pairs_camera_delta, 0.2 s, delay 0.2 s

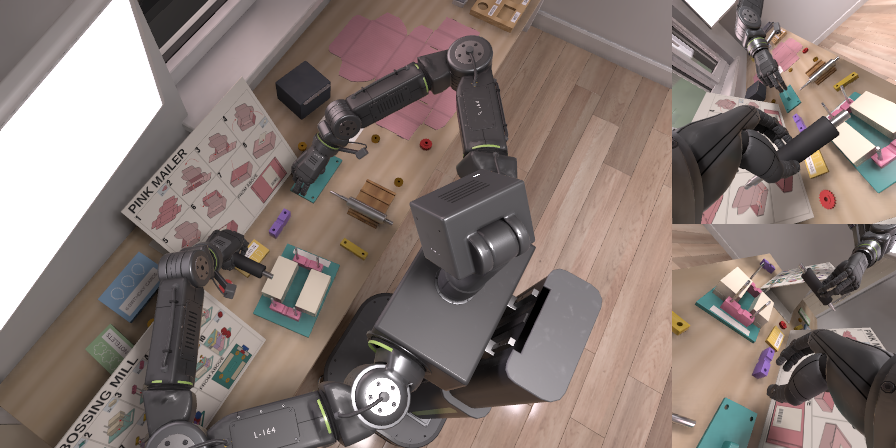R -70 -96 1172, -20 34 92, -61 69 -39, 27, tips 13 19 105, 20 59 105, 5 59 105, -8 33 56, -18 32 50. L -214 72 1022, -2 39 92, -42 83 -36, 23, tips 12 -20 104, 19 -55 105, 4 -56 105, -9 -36 47, -18 -35 43. Base. Camera 1178, 2 -38 -92

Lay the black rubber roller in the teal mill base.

R: position x=+8 y=+27 z=-11 rotation rx=+4.4 ry=-16.1 rz=-19.1 grip=+1 thumb thumb_x=+0 thumb_y=+0 thumb_z=+0 index index_x=+0 index_y=+0 index_z=-1 middle middle_x=+0 middle_y=+0 middle_z=+0 ring ring_x=+0 ring_y=+0 ring_z=+0 little little_x=+0 little_y=+1 little_z=+0 | L: position x=+0 y=+0 z=-1 grip=-14 thumb thumb_x=+3 thumb_y=-27 thumb_z=-10 index index_x=-1 index_y=+14 index_z=-4 middle middle_x=+0 middle_y=+12 middle_z=-5 ring ring_x=+0 ring_y=+1 ring_z=+0 little little_x=+0 little_y=+0 little_z=+0 | base forward=+0 left=+0 turn_left=+0.0
